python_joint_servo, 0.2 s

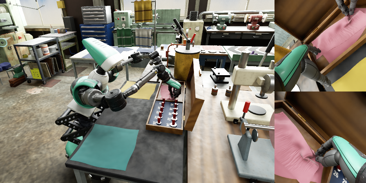R joints 132 37 -85 88 75 -79 47, 691 -110 33, 0 0 -100, 100 9 0, 0, tips 14 37 125, 23 49 125, 7 52 126, -10 42 56, -22 42 51. L joints 131 44 -81 102 81 -82 45, 622 105 28, -5 0 -100, -97 25 5, 96, tips 15 9 124, 24 -103 125, 6 -103 125, -10 -40 66, -21 -39 59. Torso joints 40. Base. Camera 633 -1125 606, -16 87 -47, 99 16 -3
right.servo_j([2.306, 0.639, -1.480, 1.531, 1.316, -1.381, 0.821])
right.gripper.move(0.000)
right.move_thumb(0.014, 0.037, 0.125)
right.move_index(0.023, 0.049, 0.125)
right.move_middle(0.007, 0.052, 0.126)
right.move_ring(-0.010, 0.042, 0.056)
right.move_little(-0.022, 0.042, 0.051)
left.servo_j([2.284, 0.767, -1.412, 1.774, 1.410, -1.428, 0.782])
left.gripper.move(0.096)
left.move_thumb(0.015, 0.009, 0.124)
left.move_index(0.024, -0.103, 0.125)
left.move_middle(0.006, -0.103, 0.125)
left.move_ring(-0.010, -0.040, 0.066)
left.move_little(-0.021, -0.039, 0.059)
torso.move(0.040)
base.move(0.000, 0.000, 0.000)

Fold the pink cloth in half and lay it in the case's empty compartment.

right.servo_j([2.305, 0.638, -1.480, 1.530, 1.315, -1.380, 0.820])
right.move_thumb(0.021, 0.081, 0.100)
right.move_index(0.018, 0.030, 0.115)
right.move_middle(0.004, 0.029, 0.113)
right.move_ring(-0.011, 0.043, 0.056)
right.move_little(-0.021, 0.042, 0.051)
left.servo_j([2.280, 0.767, -1.415, 1.773, 1.408, -1.426, 0.782])
left.move_thumb(0.015, 0.008, 0.124)
left.move_index(0.024, -0.103, 0.126)
left.move_middle(0.006, -0.102, 0.125)
left.move_ring(-0.010, -0.040, 0.065)
left.move_little(-0.021, -0.039, 0.060)
